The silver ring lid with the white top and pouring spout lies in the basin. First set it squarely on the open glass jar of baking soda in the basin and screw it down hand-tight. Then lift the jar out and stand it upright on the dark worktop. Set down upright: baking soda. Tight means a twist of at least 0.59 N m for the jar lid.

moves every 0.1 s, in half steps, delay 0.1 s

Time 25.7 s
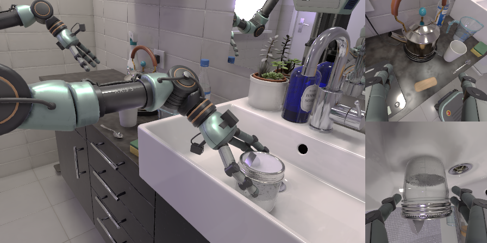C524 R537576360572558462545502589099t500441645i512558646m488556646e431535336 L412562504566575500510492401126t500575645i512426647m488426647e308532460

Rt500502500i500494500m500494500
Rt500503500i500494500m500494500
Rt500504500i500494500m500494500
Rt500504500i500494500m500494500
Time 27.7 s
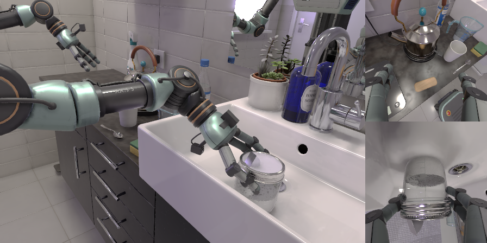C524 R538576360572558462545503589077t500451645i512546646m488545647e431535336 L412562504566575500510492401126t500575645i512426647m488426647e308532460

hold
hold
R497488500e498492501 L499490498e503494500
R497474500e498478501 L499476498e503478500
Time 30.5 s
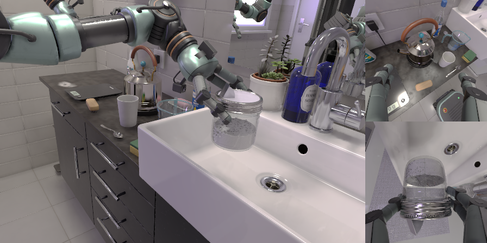C524 R521545368566558452558501582077t500451645i512546647m488545647e420515345 L412539504566575500510492401126t500575645i512426647m488426647e308509460

R443492547502452499500
R455496542502444499500
R462496538502440499500
R468496539502440499500
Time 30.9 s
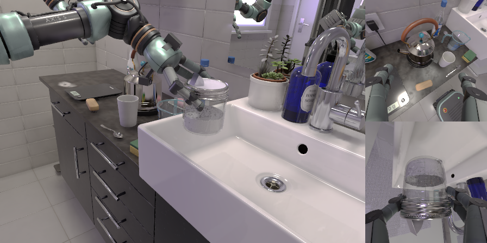C524 R508544378578558475530501595077t500451645i512546647m488545647e401517343 L411539504566575500510492401126t500575645i512426647m488426647e308509460

R469496538502442499500
R469498538502442499500
R471498536500440500500
R472496538500440500500
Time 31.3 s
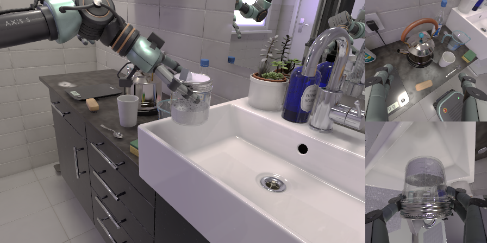C524 R501544388581557512486500599077t500451645i512546647m488545647e392517331 L412539504566575500510492401126t500575645i512426647m488426647e308509460

R470496539500440500500
R470498539500440500500
R472498538501440502500
R473496539501440502500
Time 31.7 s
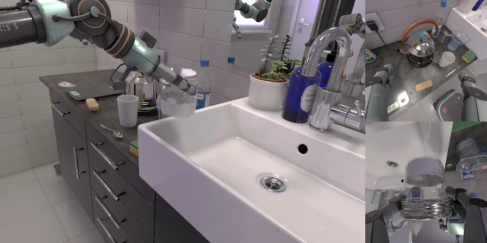C524 R494544398568557545444501583077t500451645i512546647m488545647e396515317 L412539504566575500510492401126t500575645i512426647m488426647e308509460

R473498539500440500500
R475498538500442500500
R475496538501442502500
R474496541501440502500
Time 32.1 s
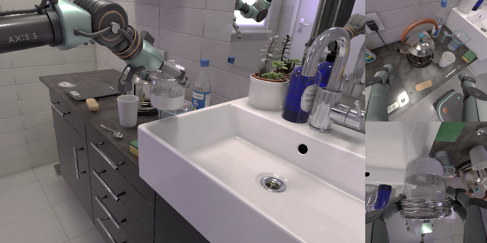C524 R488544407542558570414501551077t500451645i512546646m488545647e407513310 L412539504566575500510492401126t500575645i512426647m488426647e308509460

R473496542501440502500
R474498544500440500500
R473498545500438500500
R470502550498440501500
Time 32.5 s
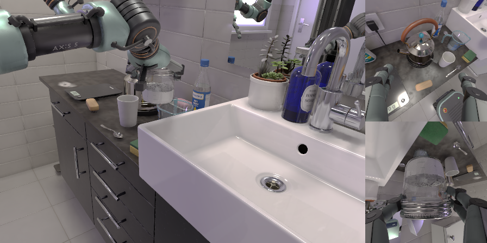C524 R482544417508557582400501509077t500451645i512546647m488545647e418513315 L412539504566575500510492401126t500575645i512426647m488426647e308509460

R464510556500446500500
R454534563501468502500
R450560565500496500500
R455572549499526498500
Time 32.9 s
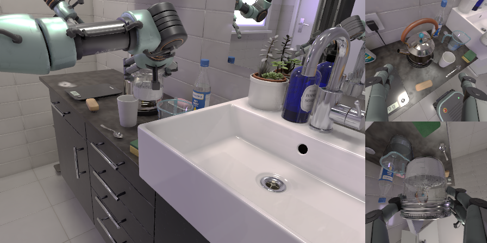C524 R473549429478557579404500473077t500451645i512546647m488545647e424515333 L412539504566575500510492401126t500575645i512426647m488426647e308509460

R465574533500548500500
R474570522500556500500
R484564522500552500500
R490566522500542500500
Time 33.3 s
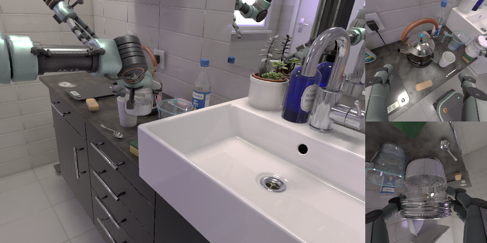C524 R466565439501557582400500501077t500451645i512546647m488545647e406517341 L411539504566575500510492401126t500575645i512426647m488426647e308509460

R494564521500534500500
R499558517500524500500
R501548513500514500500
R501534507499508498500
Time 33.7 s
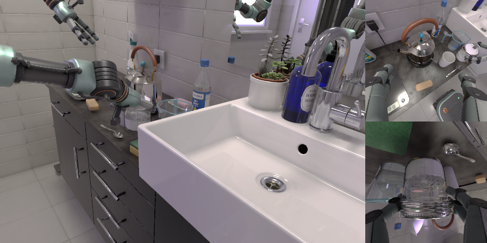C524 R465580444522557579404500527077t500451645i512546647m488545647e398517348 L412539504566575500510492401126t500575645i512426647m488426647e308509460

R501524502
R500516500500502500500
R500510497
R500508497
